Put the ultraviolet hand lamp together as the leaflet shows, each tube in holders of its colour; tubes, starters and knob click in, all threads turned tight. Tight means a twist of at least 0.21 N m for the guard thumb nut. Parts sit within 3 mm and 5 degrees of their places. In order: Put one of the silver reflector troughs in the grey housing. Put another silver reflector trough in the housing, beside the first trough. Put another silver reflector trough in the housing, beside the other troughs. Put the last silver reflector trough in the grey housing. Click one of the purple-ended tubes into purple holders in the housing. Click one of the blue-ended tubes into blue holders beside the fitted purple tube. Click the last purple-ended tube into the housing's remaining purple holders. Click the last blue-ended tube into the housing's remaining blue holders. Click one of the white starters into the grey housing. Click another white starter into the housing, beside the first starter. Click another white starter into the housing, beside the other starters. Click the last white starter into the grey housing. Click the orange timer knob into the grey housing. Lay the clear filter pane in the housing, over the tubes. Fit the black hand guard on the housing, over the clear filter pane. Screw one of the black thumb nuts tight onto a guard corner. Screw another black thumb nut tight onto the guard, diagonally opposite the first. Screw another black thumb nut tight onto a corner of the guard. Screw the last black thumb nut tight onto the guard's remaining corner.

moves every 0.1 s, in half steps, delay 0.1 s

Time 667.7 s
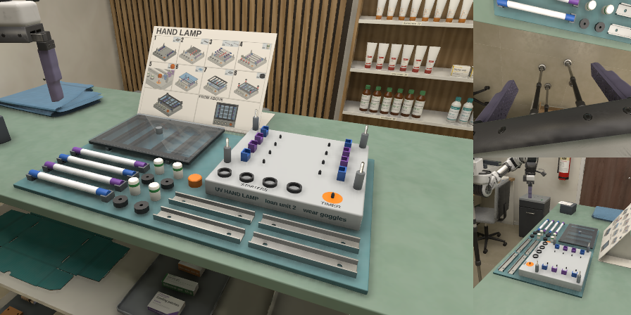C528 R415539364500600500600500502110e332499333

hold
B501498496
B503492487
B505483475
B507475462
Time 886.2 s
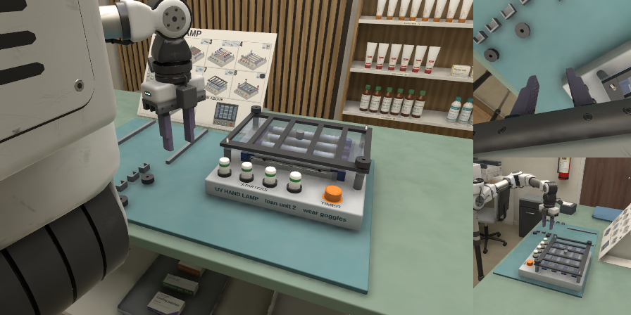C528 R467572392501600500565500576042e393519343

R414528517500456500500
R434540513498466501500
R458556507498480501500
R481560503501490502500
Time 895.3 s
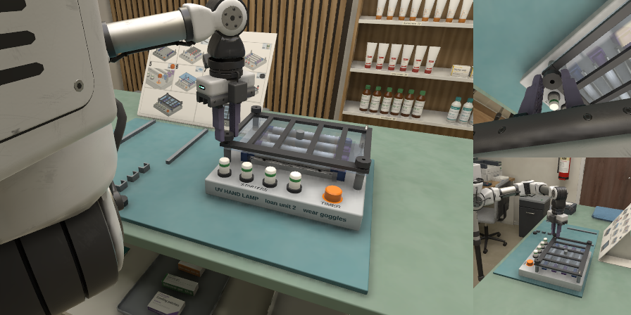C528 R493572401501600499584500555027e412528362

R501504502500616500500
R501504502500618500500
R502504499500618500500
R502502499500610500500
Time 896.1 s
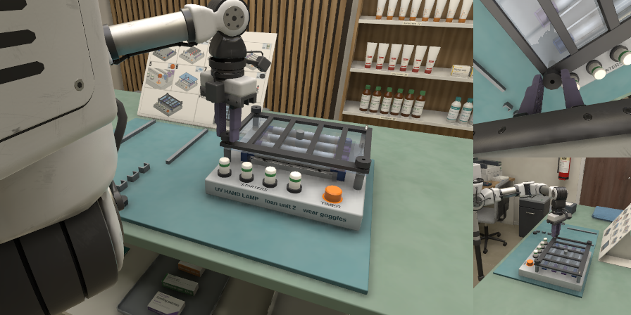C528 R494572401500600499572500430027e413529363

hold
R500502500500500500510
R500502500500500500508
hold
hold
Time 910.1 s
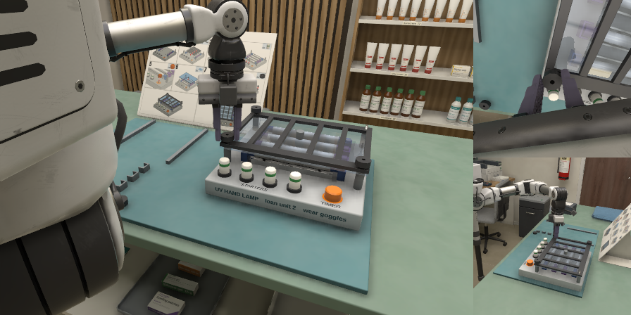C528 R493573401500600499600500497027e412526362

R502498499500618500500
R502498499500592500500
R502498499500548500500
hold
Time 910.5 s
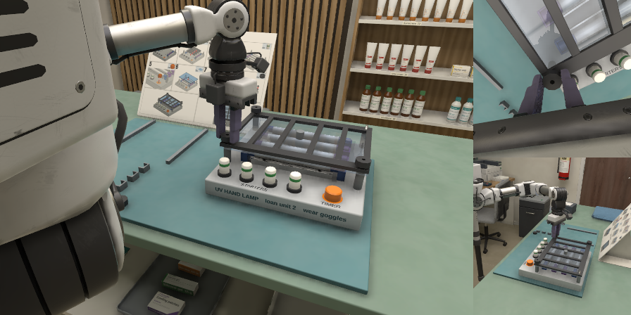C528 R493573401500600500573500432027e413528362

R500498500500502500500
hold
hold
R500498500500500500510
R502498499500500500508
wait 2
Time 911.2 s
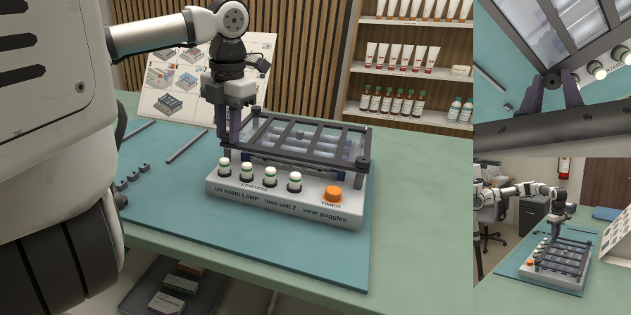C528 R493573401500600500571500430027e413528362

hold
hold
R498500501500474500500
R498500501500430500500
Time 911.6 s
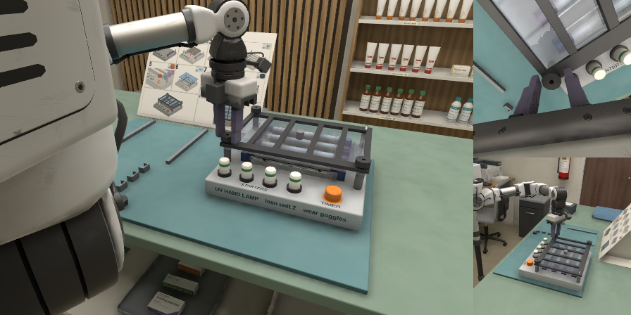C528 R494572401500600500572500431035e413528363

R497500500500396500500
R497500500500384500500
R500500500500382500500
R500500500500380500500
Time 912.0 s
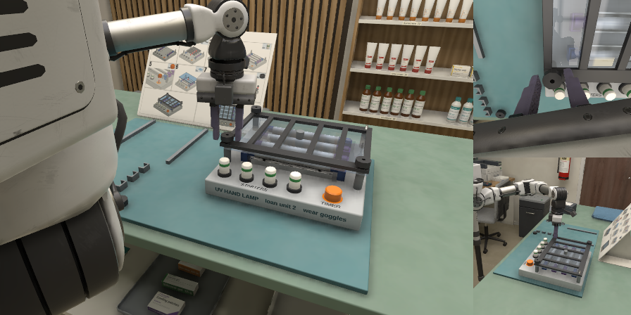C528 R493572401500600500600500496035e412526362

R500500500500380500500
R497500500502382499500
R499500498500382500500
R499498498500382500500
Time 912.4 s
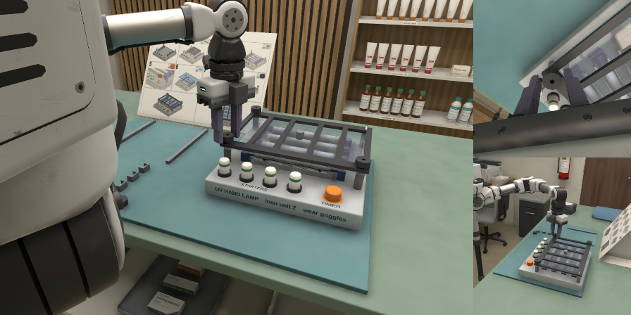C528 R493572401500600500569500572035e412522361

R500500500500382500500
R500500500502382499500
R502500499502382499500e499484496
R500500497500380500500
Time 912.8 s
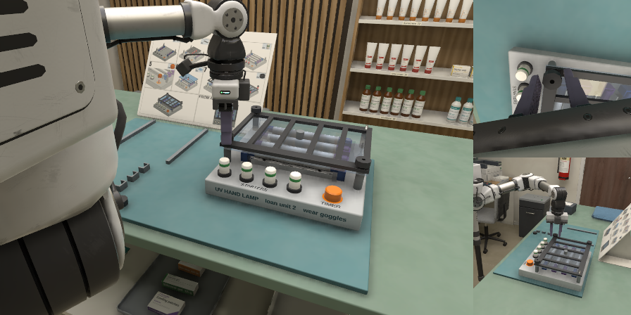C528 R493572400500600500482500598035e412516360

R500500500500380500500
R500500500500382500500
R502498499500382500500
R502500499500382500500
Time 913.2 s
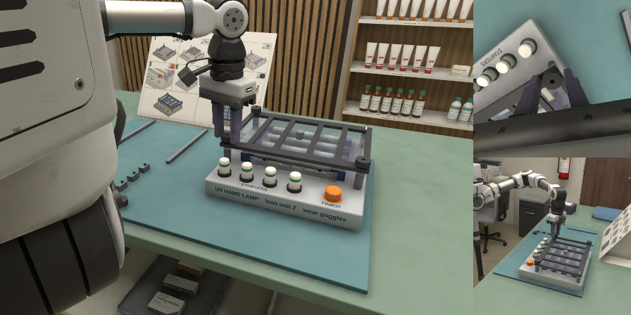C528 R493572400500600500420500560035e412513359

R502500499502382499500
R500500500502382499500
R500498500500382500500e500500500
R501498502500380500500
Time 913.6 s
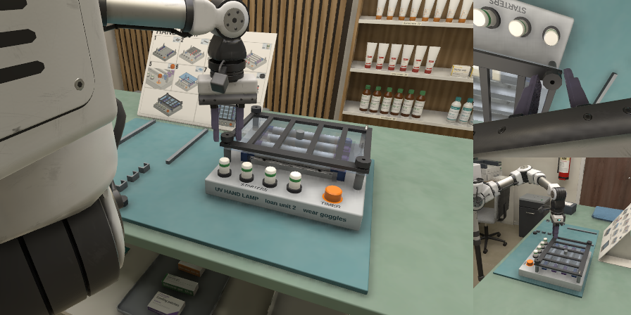C528 R493572400500600500402500480035e414506357

R501502502500380500500e503496500
R500500500500382500500e498506501
R502500499500382500500
R501500502500382500500
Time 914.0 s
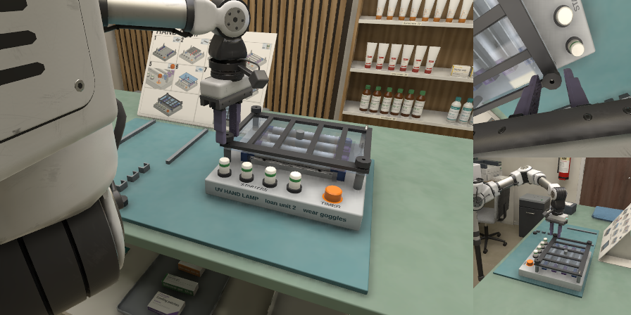C528 R493572400500600500450500413035e414507358

R501500502500406500493e506478495
R500500500500452500500
R500500500500486500500
hold
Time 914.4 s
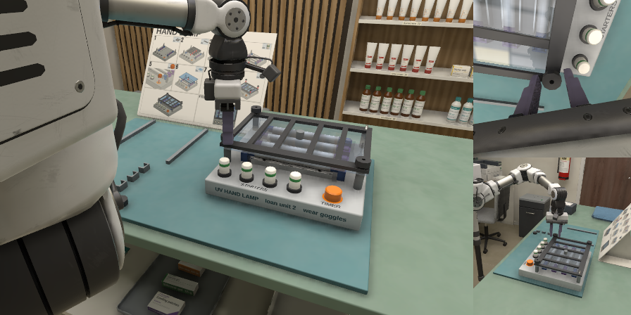C528 R494572400500600500501500400035e415504357

R500500500500500500493
hold
R500500500500502500493
R500500500500502500504
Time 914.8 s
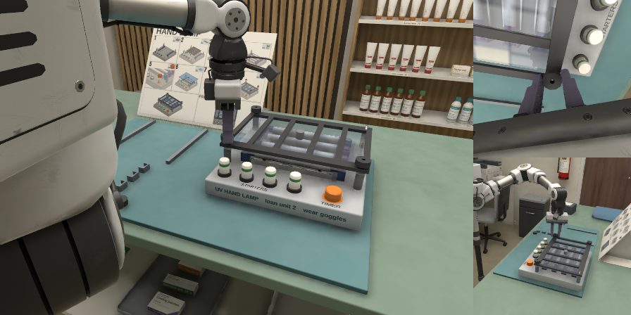C528 R494572401500600500501500400027e415504357

R499500498500526500500
R500500497500570500500
R500500497500604500500
R499500498500616500500
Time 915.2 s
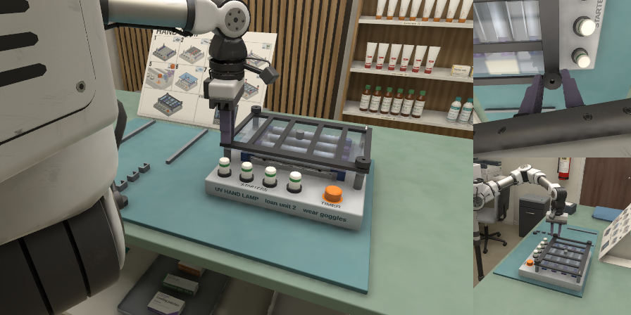C528 R494572400500600500470500405027e414505357

R499500498500618500500
R499500498500618500500e494536508
R499500498500620500500
R499500498500620500500
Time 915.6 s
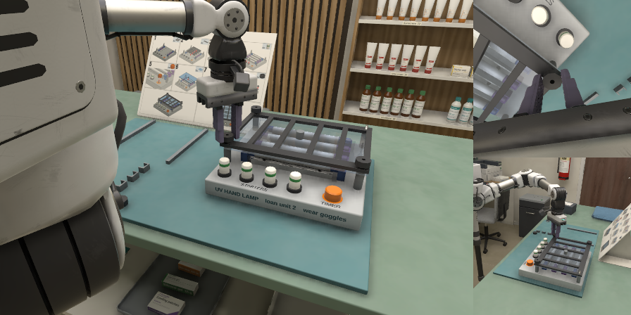C528 R493572400500600500409500459027e413512359

R499500498500618500500
R500500500500618500500
R498500501500620500500
R498500501500620500500
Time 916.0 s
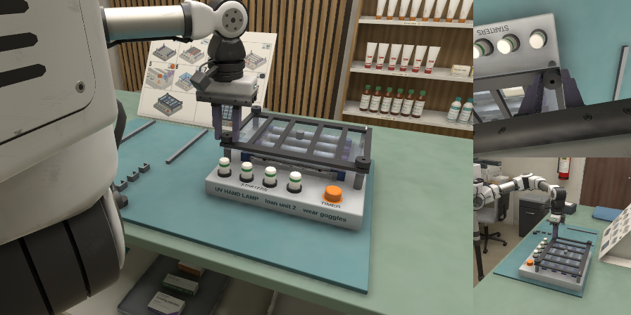C528 R493572400501600500409500541027e412517360

R498500501500618500500
R500500500500618500500
R500500500500618500500e502522506
R500500500501618502500
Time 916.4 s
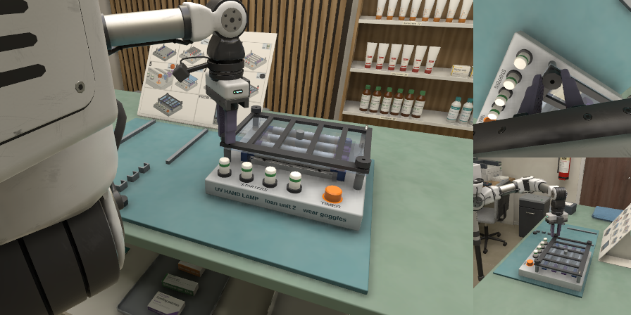C528 R493572400501600500470500596027e411521361

R501500502501620502500
R501500502500620500500
R501498502500618500500
R501498502500618500500e505522506
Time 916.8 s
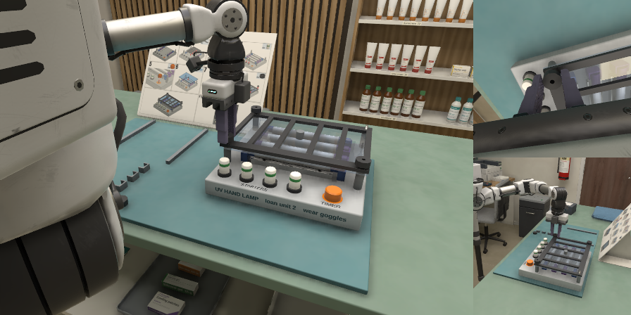C528 R493572401501600500552500585027e412525362

R502498499500618500500
R502498499500620500500e500500500
R502498499500620500500e500476497
R502498499500618500500
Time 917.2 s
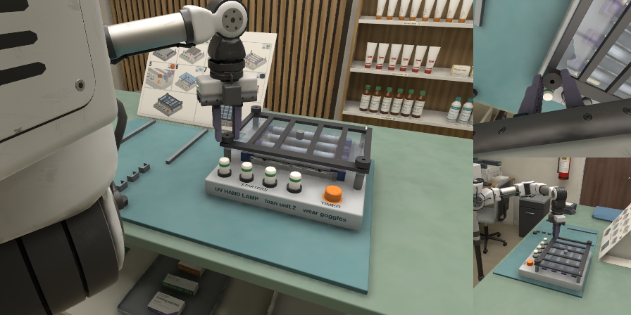C528 R493572401501600500598500517027e412528362

R502498499500618500500
R502498499500620500500
R502498499500594500500
R502498499500548500500
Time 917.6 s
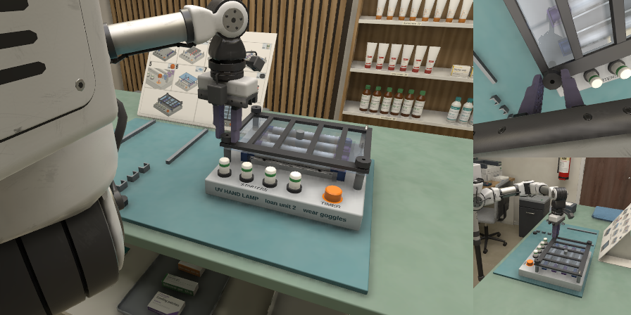C528 R493573401500600500579499439027e412527362

hold
hold
R499498498500500500510
R499498498500500500508
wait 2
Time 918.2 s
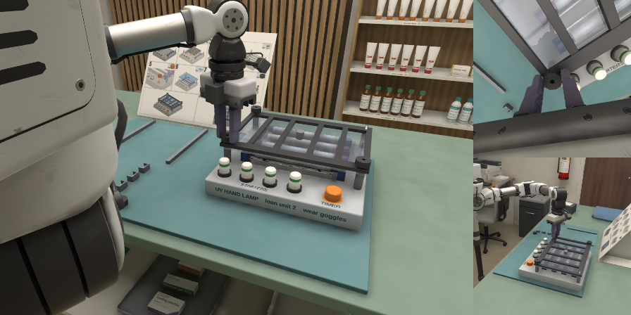C528 R494573401501600500571499430027e413528362

hold
hold
R500500500500492500500
R500500500500456500500
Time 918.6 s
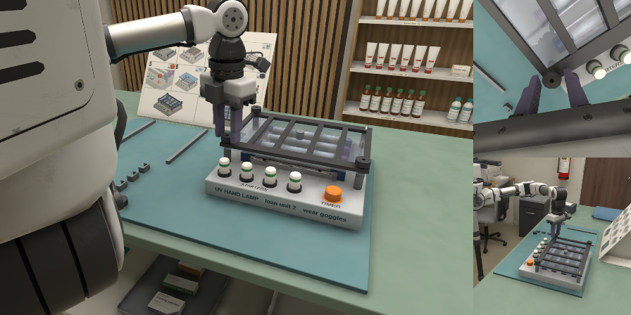C528 R493572401501600500571499430035e412528362

R500500500500418500500
R498500501500396500500
R498500501500390500500
R500500500500390500500
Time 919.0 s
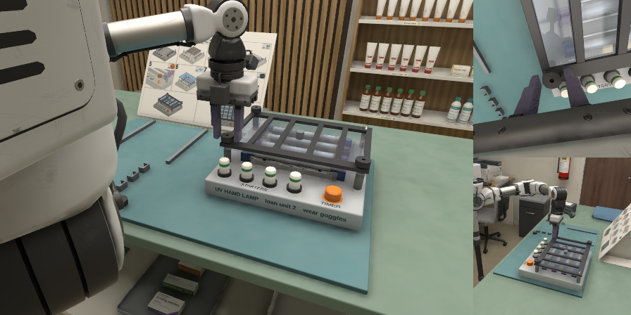C528 R493572401500600500596500471035e412526362

R500500500500390500500
R500500500500390500500
R498500501500390500500
R499500498500390500500
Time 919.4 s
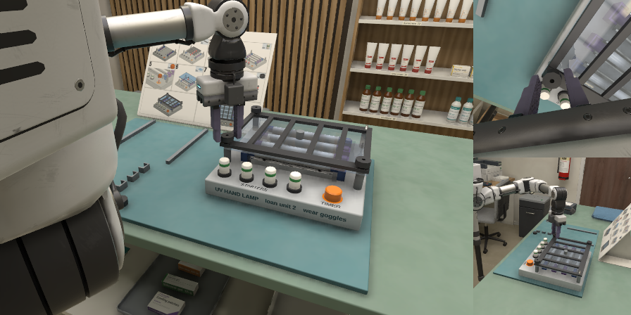C528 R493572401500600500588500548035e412522361

R499500498500390500500
R499500498500390500500
R500500500502390499500
R502500499502390499500
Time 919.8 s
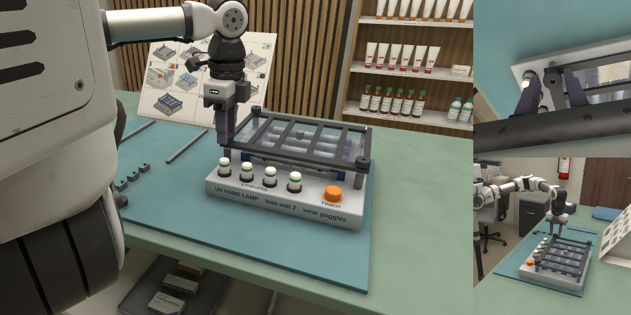C528 R493572401500600500529500596035e412518360

R500500500500390500500e499486496
R500498500500390500500
R502500499499390498500
R500500497500390500500
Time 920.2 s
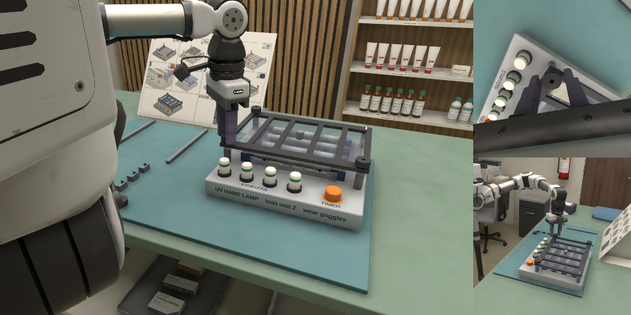C528 R493572400500600500444500583035e412513359

R500500500500390500500
R500500500500390500500
R502500499502390499500
R502500499500390500500e503478495
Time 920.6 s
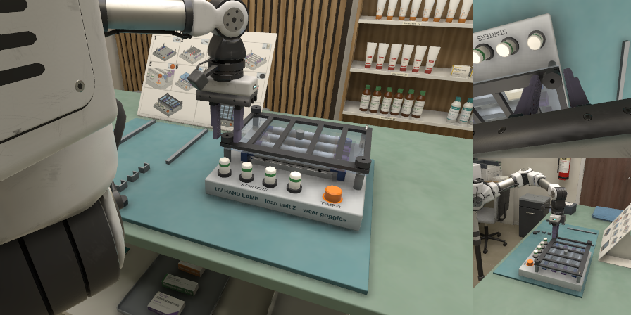C528 R493572400500600500404500528035e413509358

R502498499500390500500e501502502
R501500502500390500500
R501500502500398500493
R500498500500434500500
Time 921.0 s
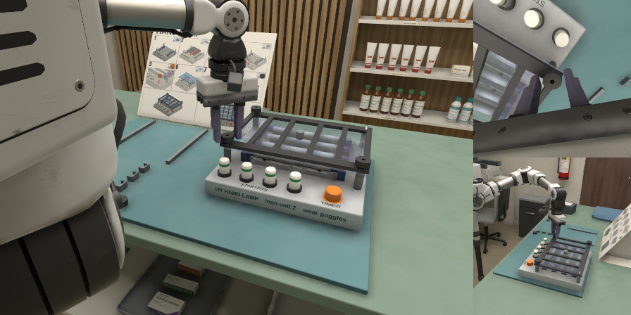C528 R493573400500600500412500452035e414507358

R500500500500474500500
hold
R500500500500500500493
hold
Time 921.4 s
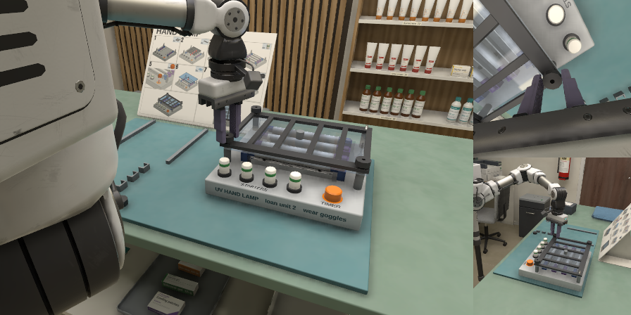C528 R493572400500600500430500429028e414504357

R499500498500508500493
R499500498500548500504
R499500498500590500500e491532508
R499500498500614500500
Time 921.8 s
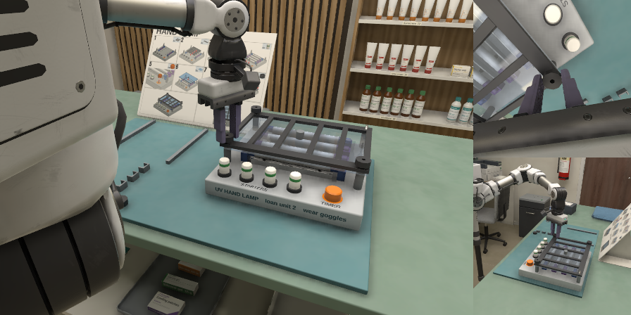C528 R493572400500600500421500438027e414505357

R499500498500618500500
R499500498500618500500
R498500501500618500500
R498500501500620500500
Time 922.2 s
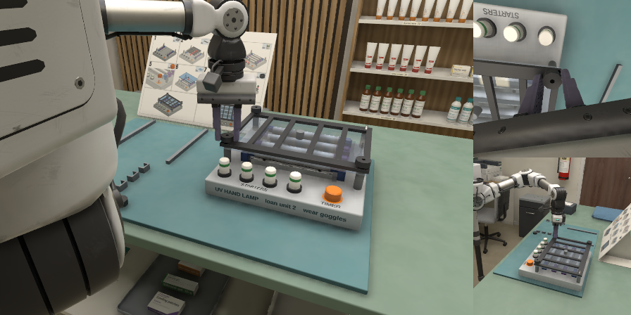C528 R493572400500600500401500515027e412512359

R498500501500620500500
R500500500500618500500
R500500500500618500500
R500500500500618500500
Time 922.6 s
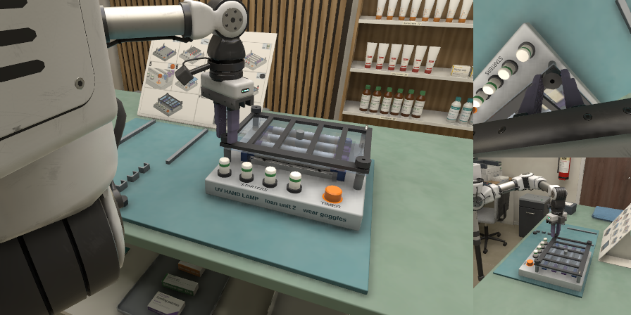C528 R493572400501600500446500584027e412517360

R500498500500620500500
R500498500500620500500
R501498502500620500500e504528507
R501498502500618500500
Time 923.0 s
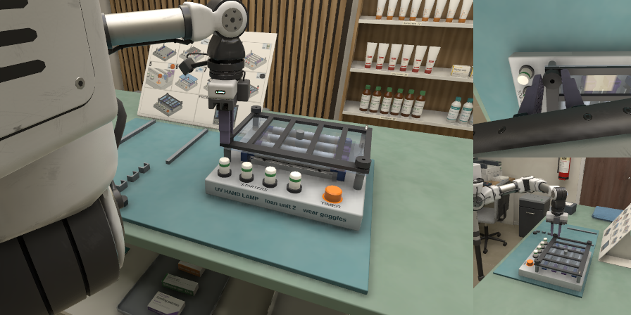C528 R493572401501600500528500596027e412521361

R500498500500618500500
R502498499500618500500
R502498499500620500500
R502498499500620500500
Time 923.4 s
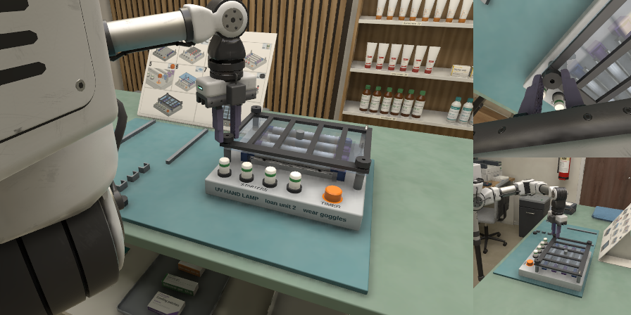C528 R493572401500600500590500544027e412526362

R500500500500612500500
R501500502500572500504
R501500502500530500500
hold
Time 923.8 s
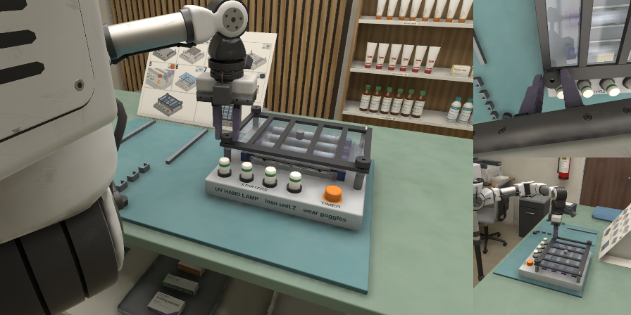C528 R493572401500600499596500474026e413528362

hold
hold
hold
R500500500500502500513
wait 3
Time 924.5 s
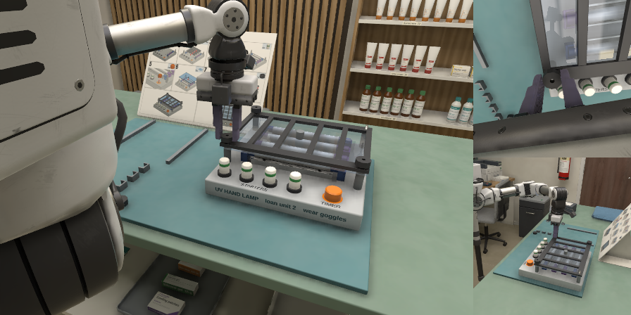C528 R493572401500600499596500471026e413528362

hold
hold
R500488500
R499468498e500458494
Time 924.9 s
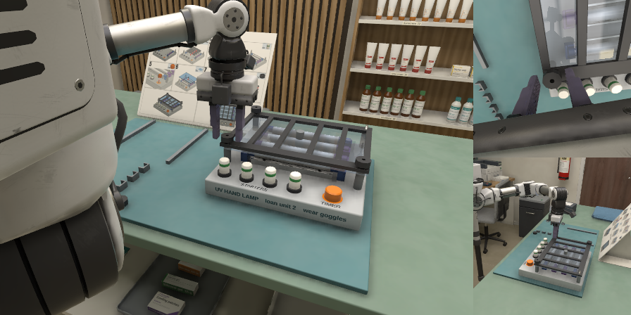C528 R493572401500600499596500470039e413528362

R490452495500492500500e494442487
R474450486500478500500e480452477
R455470476502462499500
R437500468500448500500
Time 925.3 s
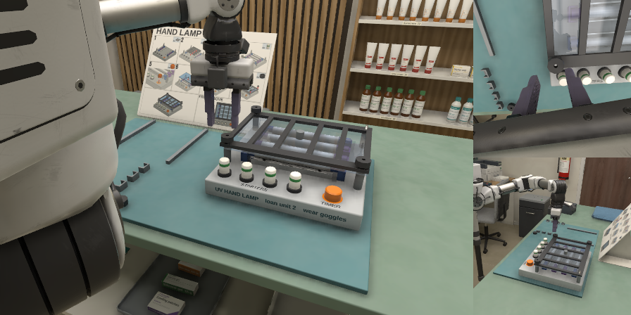C528 R490563399500600500598500480039e411520360

R424522463500440500500
R420530461499436498500
R420532461499434498500
R422532460500434500500
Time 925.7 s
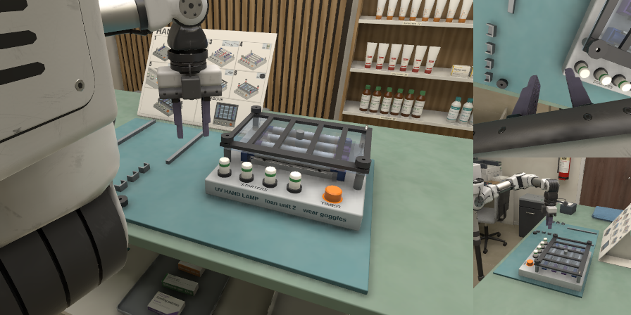C528 R475567391501600500597499523039e398520349

R422532460498436501503
R420532461498436501500
R419532459500436500500
R419532459500434500500
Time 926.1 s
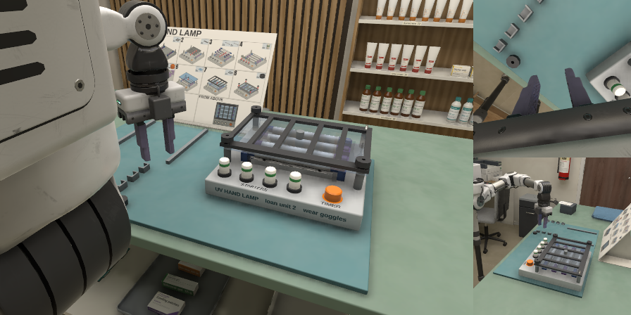C528 R458574383500600500576500565042e386521333

R426536461500438500500
R437544468498448501500
R453548477500462500500
R475548487500480500500
